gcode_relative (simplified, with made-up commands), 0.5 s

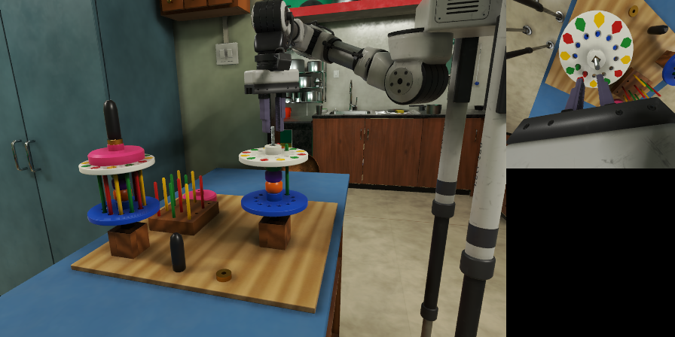R 540 161 1079, 0 0 -100, 71 71 0, 24. Base. Camera 351 862 1172, 31 -92 -25, -95 -31 -4

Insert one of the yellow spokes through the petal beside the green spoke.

G91 G1 X104.5 Y13.5 Z-21.0
